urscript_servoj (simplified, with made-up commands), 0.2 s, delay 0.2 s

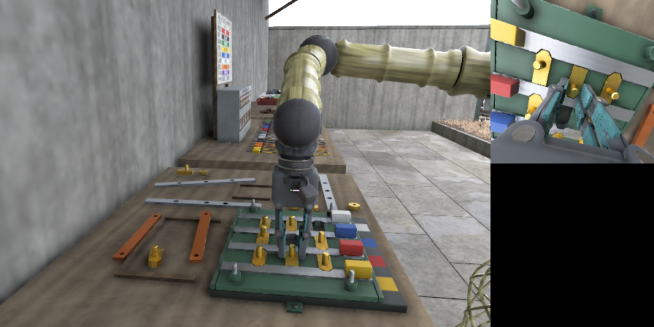R joints 98 21 73 96 96 75 -3, 736 56 47, 0 -1 -100, 97 -25 0, 24. Torso joints 647. Base. Camera 907 664 373, -13 -96 -26, -99 13 1
servoj([1.7053, 0.3662, 1.2662, 1.6717, 1.6724, 1.3121, -0.0486])
rq_move(199)
set_torso([0.647])
set_base([0.000, 0.000, 0.0000])

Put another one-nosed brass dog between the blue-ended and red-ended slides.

servoj([1.7336, 0.3639, 1.2808, 1.6475, 1.7086, 1.3378, -0.0111])
